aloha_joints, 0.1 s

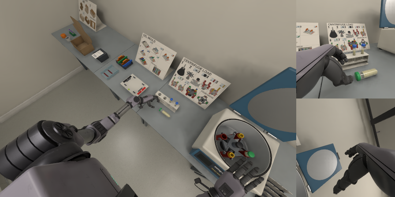R joints -34 17 140 92 20 -115, 414 -302 393, 87 -42 -24, 41 38 83, 96, tips 15 -12 123, 26 105 124, 5 106 125, -16 106 122, -40 102 103. L joints 0 14 80 72 -36 -27, 507 231 86, 24 -61 -75, -96 -4 -28, 46, tips 15 -16 124, 23 -77 125, 5 -78 125, -11 -40 66, -27 -38 59. Torso joints 618. Base. Camera 205 42 930, 32 29 -90, 68 -73 0
[0.005, 0.242, 1.397, 1.264, -0.621, -0.473, 0.48, 0.015, -0.016, 0.124, 0.023, -0.077, 0.125, 0.005, -0.078, 0.125, -0.011, -0.040, 0.066, -0.027, -0.038, 0.059, -0.600, 0.301, 2.451, 1.598, 0.349, -1.999, 1.00, 0.015, -0.012, 0.123, 0.026, 0.105, 0.124, 0.005, 0.106, 0.125, -0.016, 0.106, 0.122, -0.040, 0.102, 0.103, 0.618, 0.000, 0.000, 0.000]

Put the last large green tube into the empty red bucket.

[0.016, 0.226, 1.371, 1.268, -0.617, -0.499, 0.48, 0.015, -0.016, 0.124, 0.023, -0.078, 0.125, 0.005, -0.078, 0.125, -0.011, -0.040, 0.065, -0.027, -0.038, 0.059, -0.600, 0.306, 2.451, 1.601, 0.352, -1.999, 1.00, 0.015, -0.012, 0.123, 0.026, 0.105, 0.124, 0.005, 0.106, 0.125, -0.016, 0.106, 0.122, -0.040, 0.102, 0.103, 0.618, 0.000, 0.000, 0.000]
